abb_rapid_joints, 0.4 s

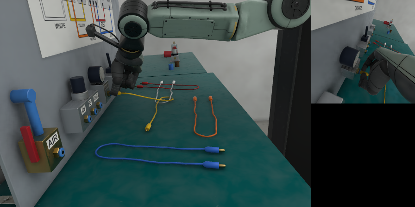R joints 42 4 92 -35 -81 104, 375 -428 79, 31 -23 -92, -74 -67 -8, 0, tips 20 42 128, 25 66 133, 8 54 76, -14 52 67. Torso joints 779. Base. Camera 720 157 280, -62 -71 -34, -73 68 -8
MoveAbsJ [42.5,4.4,92.2,-35.1,-80.8,104.4], vmax, fine, tool0;
g_MoveTo 0.0;
Set_thumb [20.0,42.0,128.3];
Set_index [25.4,66.2,132.5];
Set_middle [8.0,54.5,75.7];
Set_ring [-13.5,52.2,67.5];
Set_torso [779.2];
Set_base [0.0,0.0,0.0];

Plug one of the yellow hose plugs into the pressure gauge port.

MoveAbsJ [42.4,3.1,96.9,-34.7,-83.4,102.0], vmax, fine, tool0;
g_MoveTo 5.4;
Set_thumb [19.9,36.2,128.4];
Set_index [23.3,72.1,131.2];
Set_middle [8.0,54.5,76.7];
Set_ring [-13.5,52.2,68.5];
Set_base [-0.1,0.0,0.0];
